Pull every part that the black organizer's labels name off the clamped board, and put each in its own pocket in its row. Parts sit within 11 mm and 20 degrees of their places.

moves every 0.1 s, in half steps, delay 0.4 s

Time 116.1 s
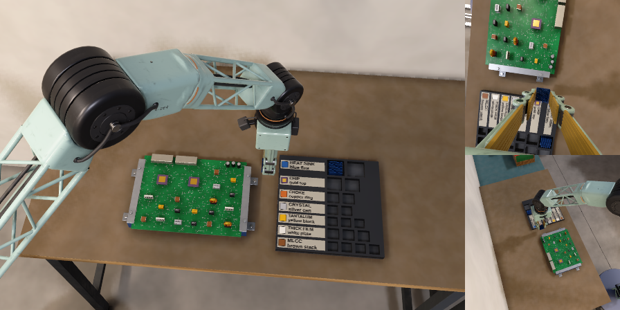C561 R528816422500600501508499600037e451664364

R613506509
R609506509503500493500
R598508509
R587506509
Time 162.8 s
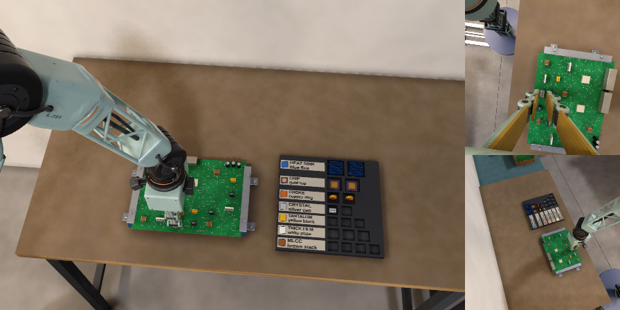C561 R463823383500600500508500600021e422633350

hold
R500500500500500500479
hold
hold
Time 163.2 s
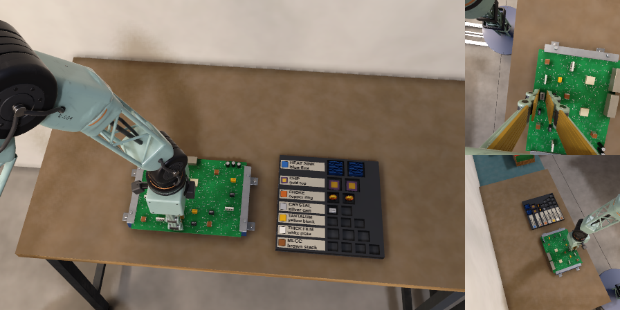C561 R463827383500600500508500600021e425636352

hold
hold
hold
R500496500
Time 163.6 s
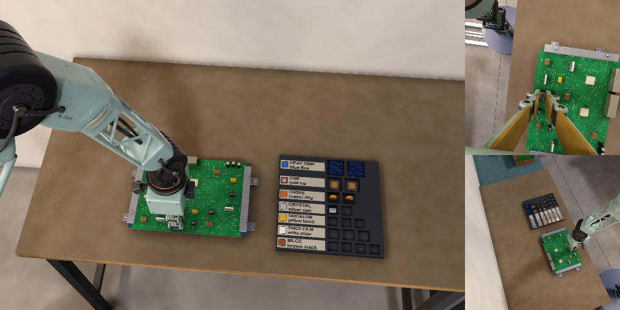C561 R463827383500600500508500600012e425636352

R500488500
R502476501
R502462501
R514462502
R538462503
R566474504
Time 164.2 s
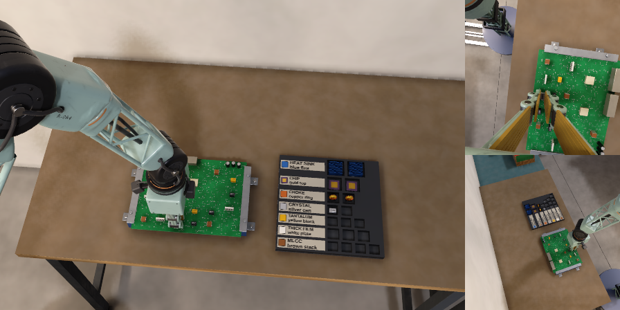C561 R463826383500600500508500600011e425635352

R590488508
R605500510
R611506510
R610506508
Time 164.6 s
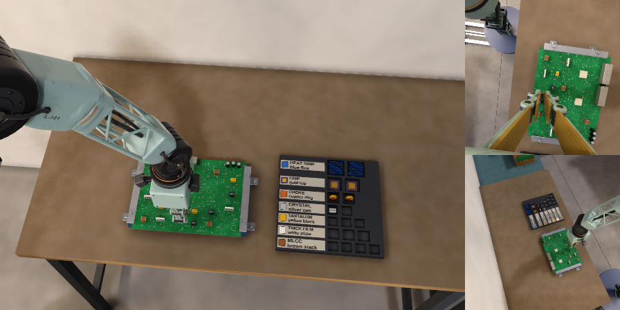C561 R468818384500600500508500600011e421631348

R610506508
R609506509
R609506509
R609506509
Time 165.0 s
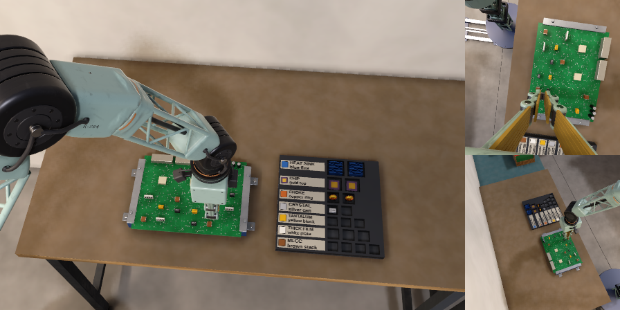C561 R493817386498600499508501600011e435639347

R609506509
R607506509
R609506509
R609506509
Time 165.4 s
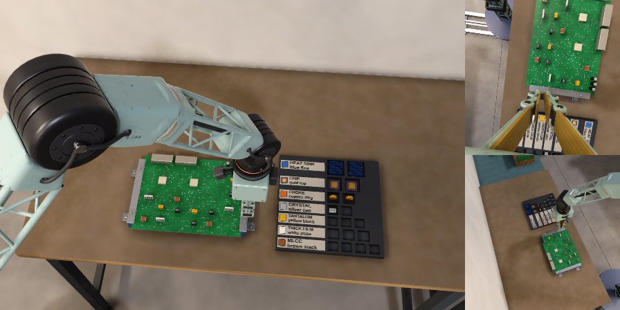C561 R513818388498600499508501600011e444646347

R610506508
R609506509
R609506509
R609506509
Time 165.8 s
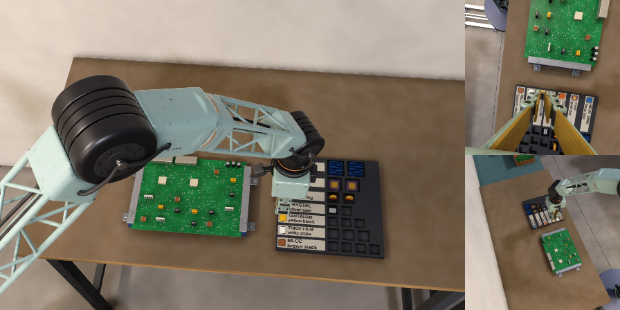C561 R536819390498600499508501600011e456658347

R606508510
R596516510
R577526507
R552532505
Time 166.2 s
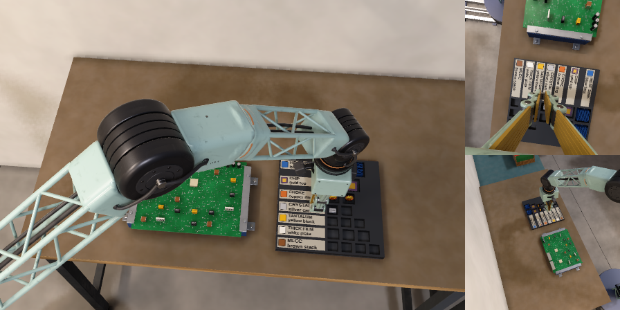C561 R559819392498600499508501600011e468673348

R527534503
R507526503
hold
hold
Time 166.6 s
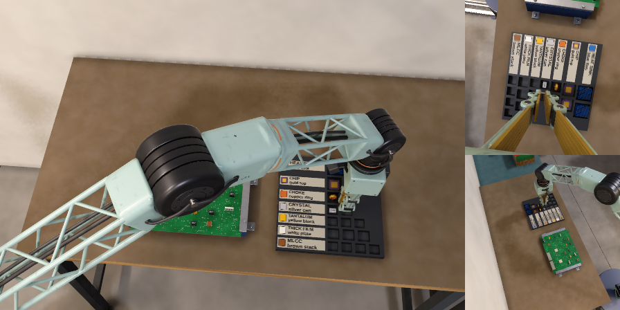C561 R578823393498600499508501600011e479692348

hold
R500502500
hold
R500502500
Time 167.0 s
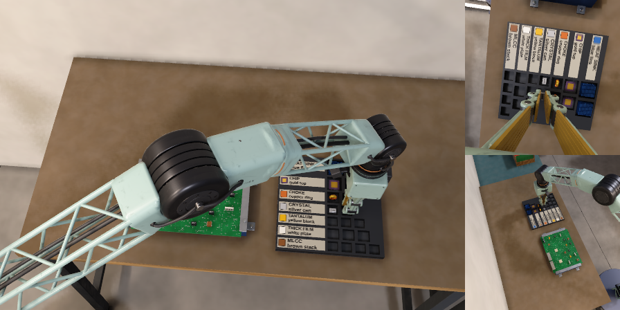C561 R580827394500600500508500600011e481696349

R500514500
R499526502
R499526502
R500514500
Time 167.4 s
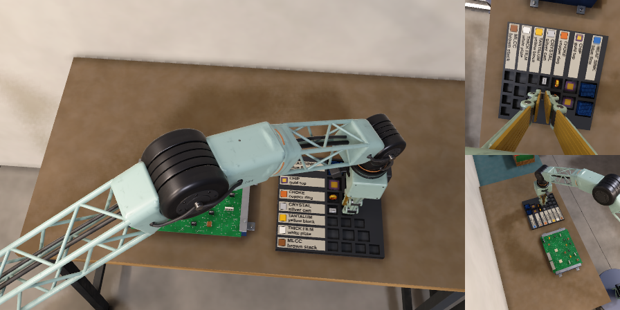C561 R580827394500600500508500600011e481696349

R500504500
R500502500500500500510
R500500500500500500509
hold
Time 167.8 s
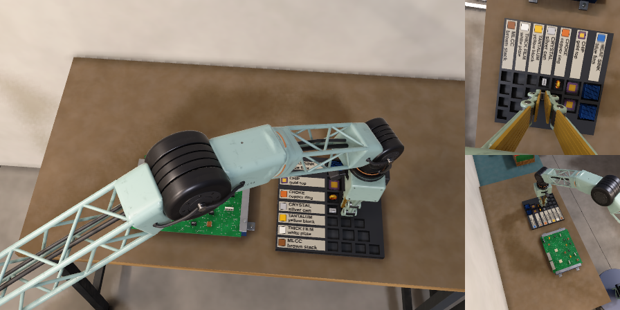C561 R580831394500600500508500600011e482698349

hold
R502498501
R500488500
R497474501
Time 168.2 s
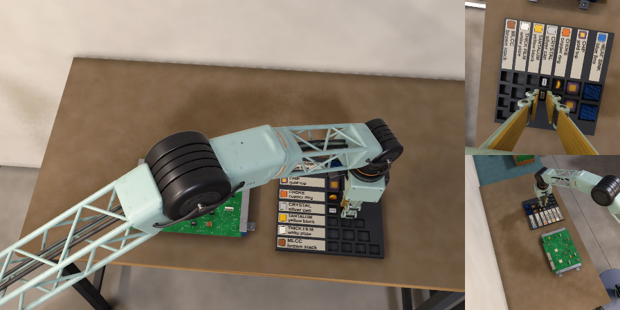C561 R580832394500600500508500600022e482698349

R488458503
R471450507500500500495
R441458516
R414474522
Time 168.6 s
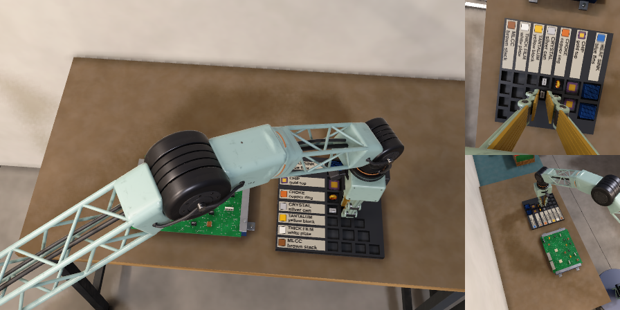C561 R580829394500600500508500600021e481697349

R399488527
R394492529
R394492529
R394494529
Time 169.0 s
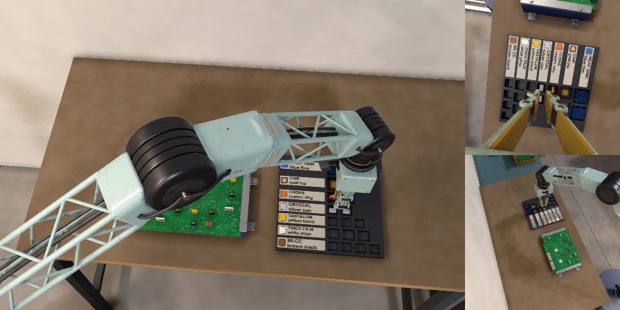C561 R571821396501600500508499600016e476687349

R394494529
R394494529
R397494528
R397496528
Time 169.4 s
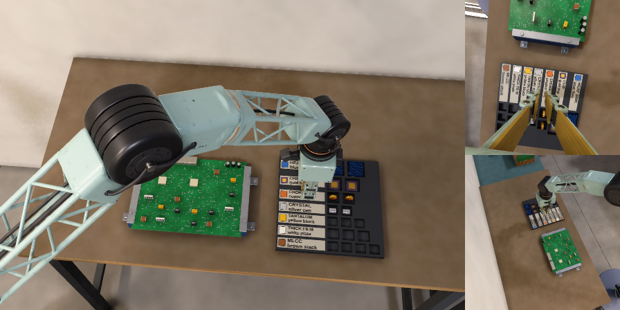C561 R548820402502600500508499600016e464671353

R394496529
R397496528
R409500524
R426506521
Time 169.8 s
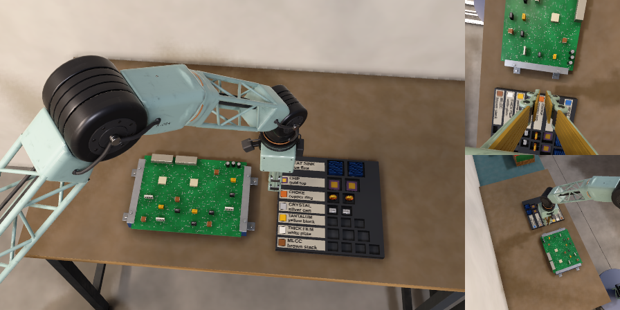C561 R526819408502600500508500600016e451659357

R455514514
R480518507
R496514500
R500506500
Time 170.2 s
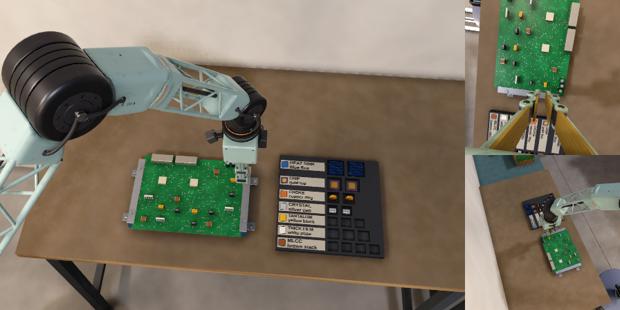C561 R505818413502600500508500600016e439651361

hold
hold
hold
hold
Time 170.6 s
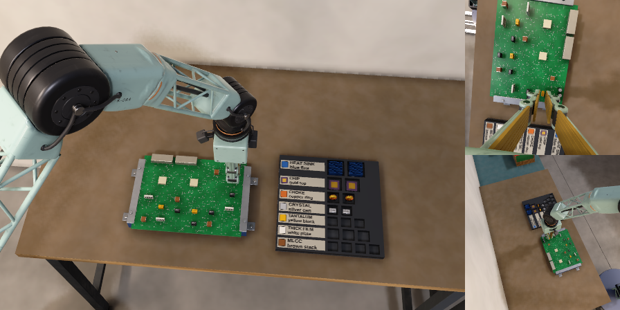C561 R501821415501600500508500600016e438651363

R500514500
R500528500
R500528500
R500518500
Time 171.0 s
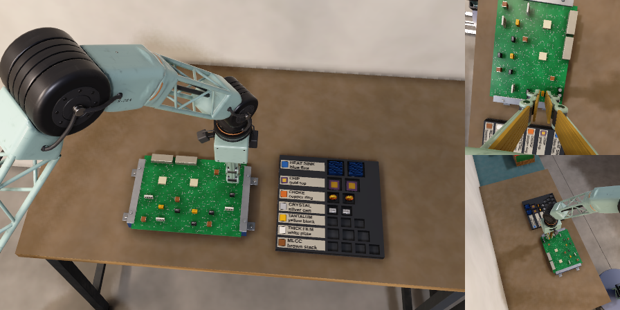C561 R501821415500600500508500600016e438651363

hold
hold
hold
R500500500500500500484
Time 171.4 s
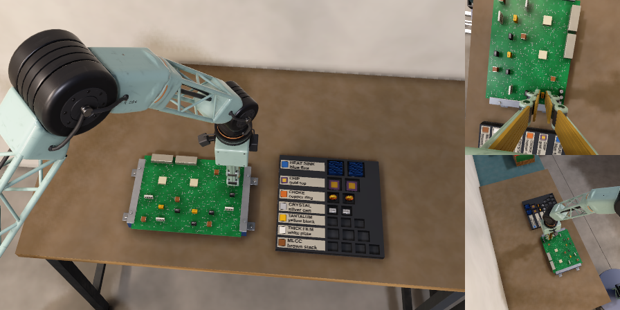C561 R501826415500600500508500600016e440654364

hold
hold
hold
hold
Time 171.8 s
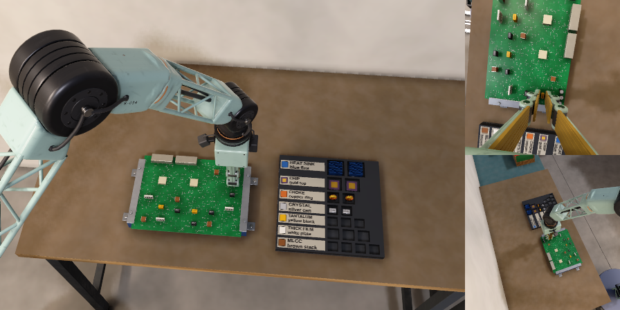C561 R501826415500600500508500600016e440654365

hold
R500494500
R500488500
R500474500
R501462498
R515460491
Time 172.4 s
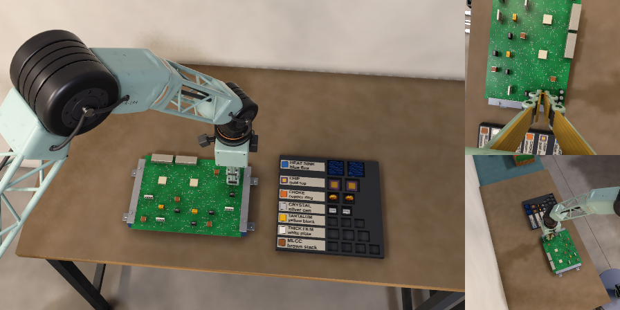C561 R501827415500600500508500600007e440654365

R540462482
R568476473
R587494463
R599506457
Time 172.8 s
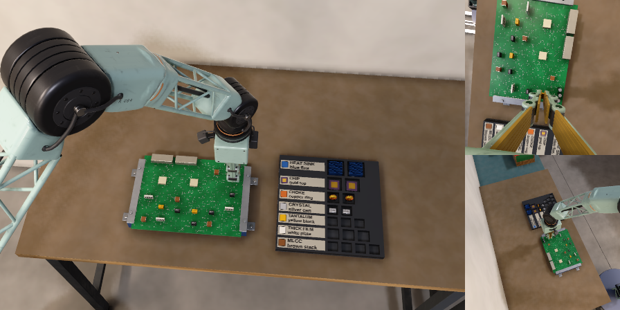C561 R501821415500600500508500600007e438652363

R602508454
R604508455
R604506455
R604508455
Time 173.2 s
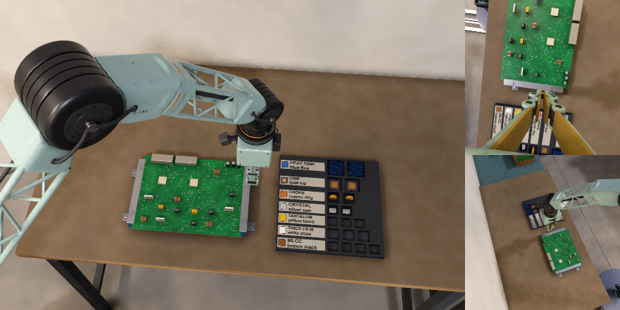C561 R516816408499600500508500600007e443653358

R601508456
R603508457
R603508457
R593514459
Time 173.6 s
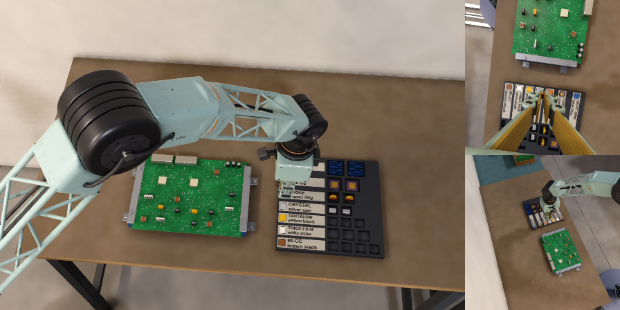C561 R538817399498600500508500600007e456662352

R576526469
R551534478
R524534490
R507524499
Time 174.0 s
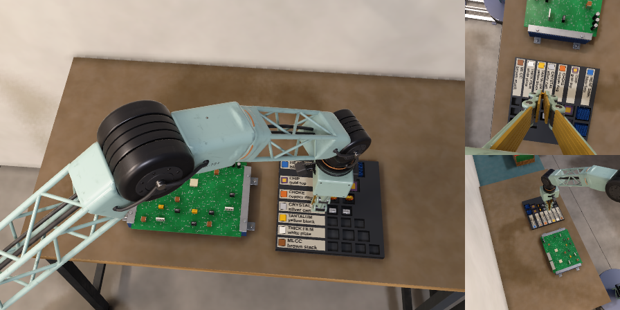C561 R560819390498600500508500600007e468673347

R500512500
hold
hold
R499502502
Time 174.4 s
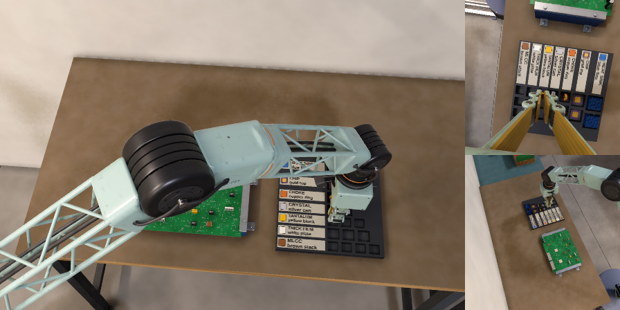C561 R569825386499600500508500600007e476683344

hold
hold
hold
R500502500
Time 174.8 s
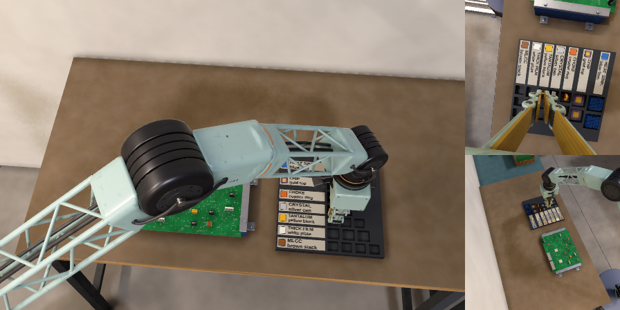C561 R569826386500600500508500600007e476682345

hold
hold
hold
R500516500
R500530500
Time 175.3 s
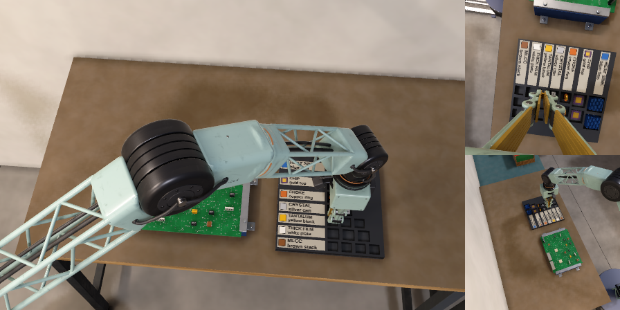C561 R569826386500600500508500600007e476683345

R500532500
R500516500
R500506500
R500502500500502500510
R498500499500502500509
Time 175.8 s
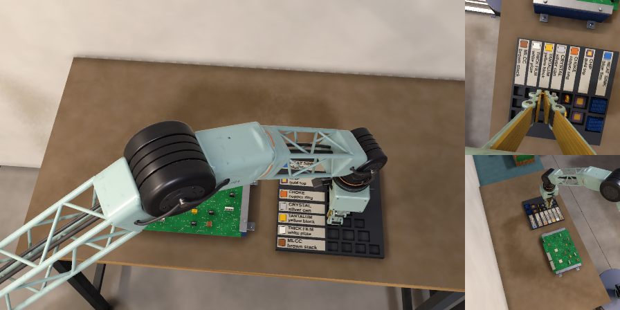C561 R569830386500600500508500600007e477684345

hold
hold
R502498501
R502488501
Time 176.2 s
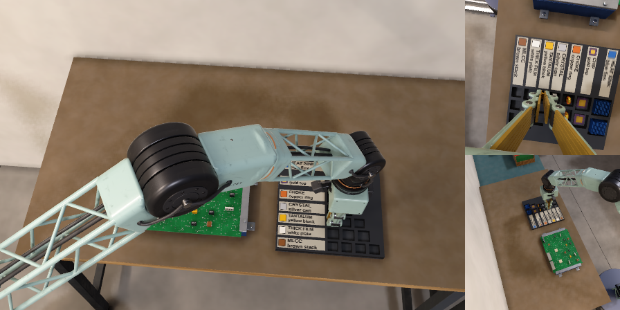C561 R569832386500600500509500600007e477686345

R498474499
R485456500
R469448502
R438458504
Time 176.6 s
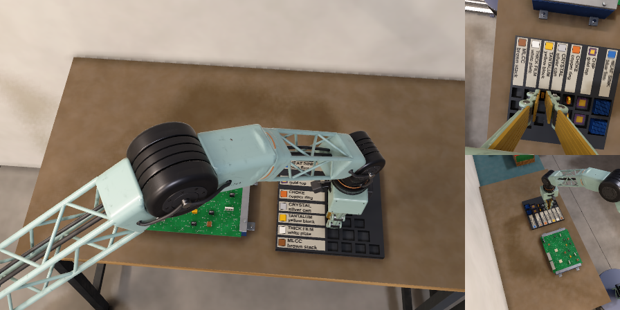C561 R569832386500600500509500600016e477685345

R408476507
R392488508
R391492506499498502500
R391496506
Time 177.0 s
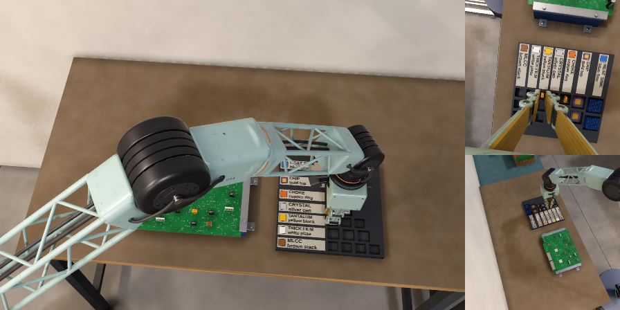C561 R566824386500600500509500600016e473679344

R388496507
R388496507
R388494507
R391494506
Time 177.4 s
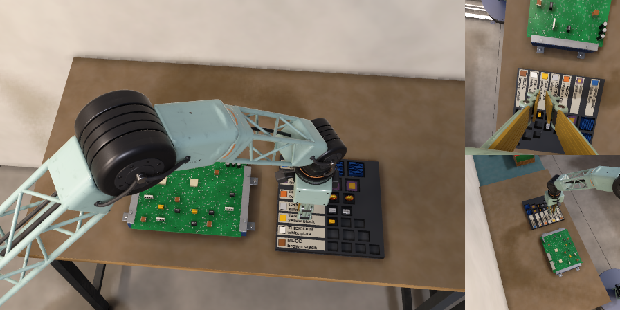C561 R545820387502600500509499600016e461662345

R388494507
R389496505
R390496508
R392496508
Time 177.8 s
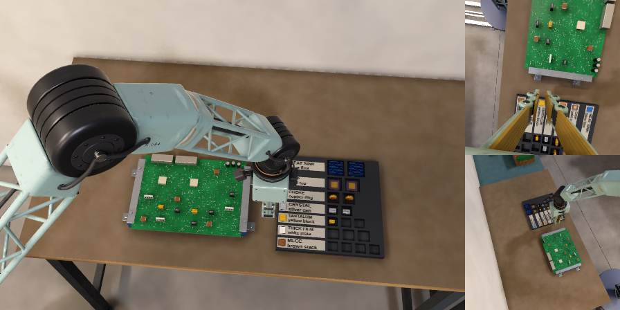C561 R518819389502600501508499600016e445648347

R393496507
R403500504
R420508503
R450516505
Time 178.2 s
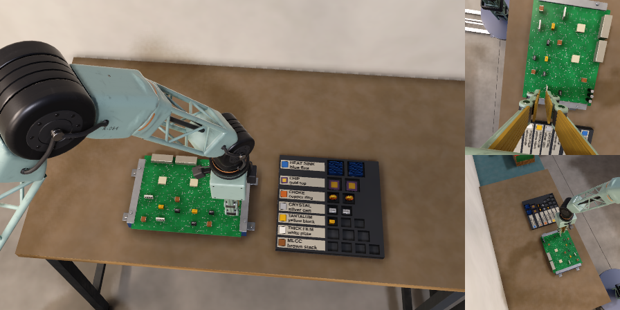C561 R495818390502600500508499600016e433639349

R477520503
hold
R500506500
hold
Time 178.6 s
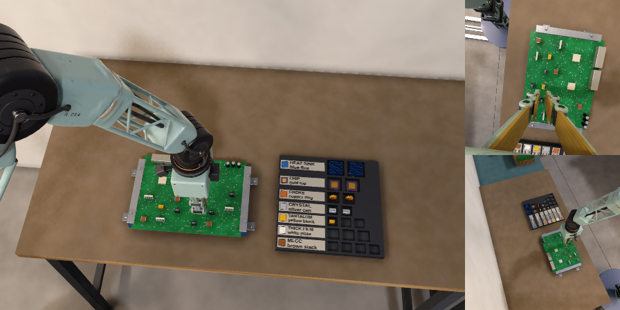C561 R477819391502600500508500600016e425635351

hold
hold
hold
R500498500
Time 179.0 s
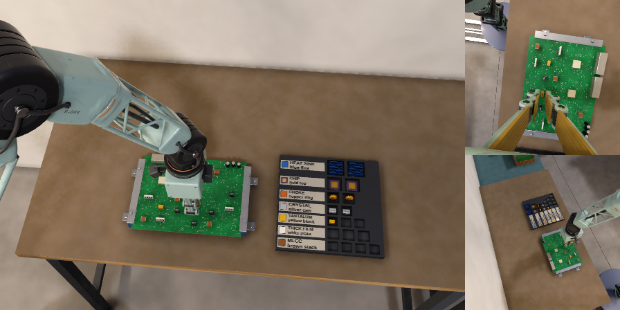C561 R474821391500600500508500600016e426636352

R501498498
hold
hold
hold
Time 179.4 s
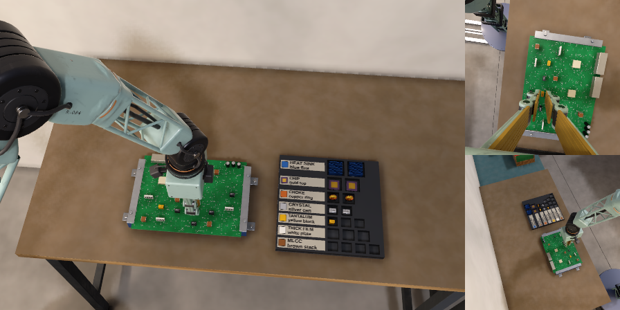C561 R474821391500600500508500600016e426636352

R501514503
R501528503
R501530503
R498516499
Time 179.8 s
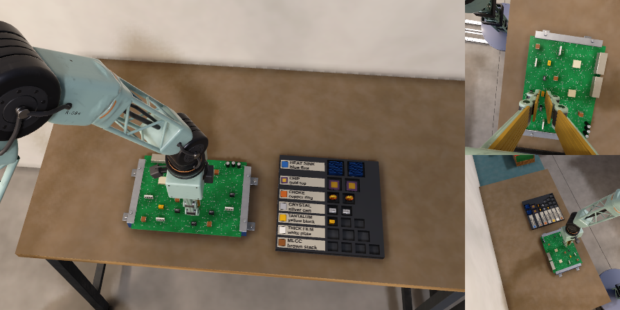C561 R474821391500600500508500600016e426636352

R498506499
hold
hold
R500500500500500500484
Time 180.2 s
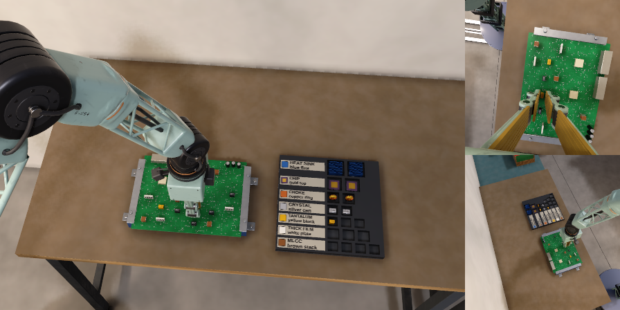C561 R474826391500600500508500600016e429639354

hold
hold
hold
hold
R500492500
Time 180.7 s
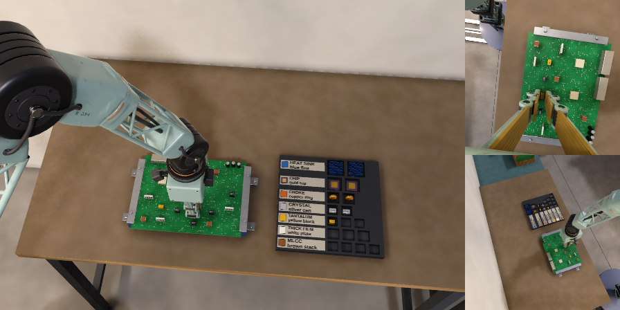C561 R474826391500600500508500600016e429639354

R500484500
R500470500
R504464500
R525460498
